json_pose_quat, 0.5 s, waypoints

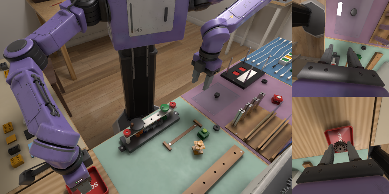R 593 -367 877, 0 0 -100, -94 -34 0, 42. L 376 126 935, 0 0 -100, 94 33 0, 46. Base. Camera 829 -254 1404, -67 22 -71, 31 95 0
{"right": {"position": [0.593, -0.367, 0.877], "rotation": [0.000, -0.818, 0.575, -0.001], "gripper": 0.042}, "left": {"position": [0.376, 0.126, 0.935], "rotation": [0.001, 0.579, 0.815, -0.001], "gripper": 0.046}, "base": [0.000, 0.000, 0.000]}

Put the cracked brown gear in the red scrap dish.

{"right": {"position": [0.593, -0.369, 0.851], "rotation": [0.000, -0.815, 0.579, -0.001], "gripper": 0.032}, "left": {"rotation": [0.000, 0.580, 0.815, -0.001]}}
